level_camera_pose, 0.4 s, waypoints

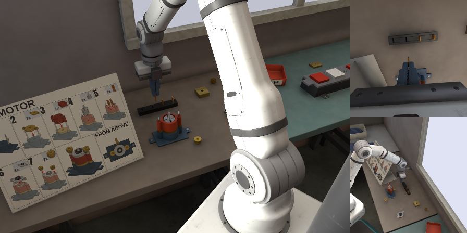R -85 578 812, 0 100 0, 93 0 36, 2. Camera 698, -2 65 76, 100 3 0
R479644453500600500593500536002

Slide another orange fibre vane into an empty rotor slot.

R492633425500600500593500537003
